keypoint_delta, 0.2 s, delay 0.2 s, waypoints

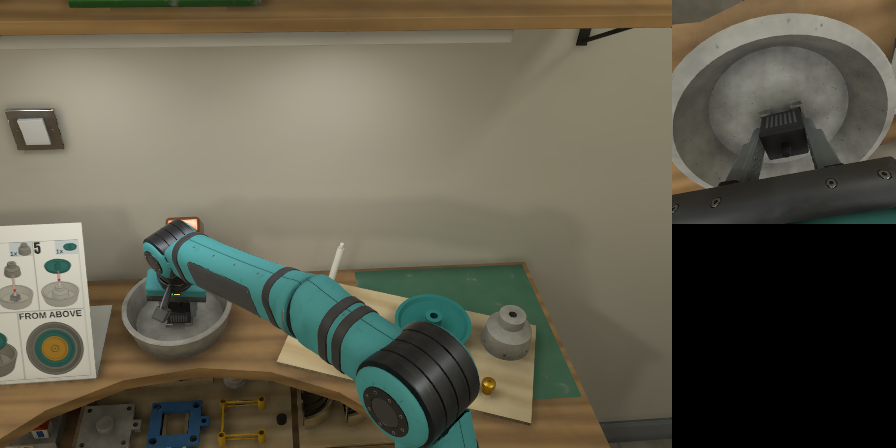R -293 988 912, -12 96 24, -99 -10 -9, 45. Camera 1034, 2 64 77, 100 -3 0

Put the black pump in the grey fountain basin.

R487505499512495501531508503
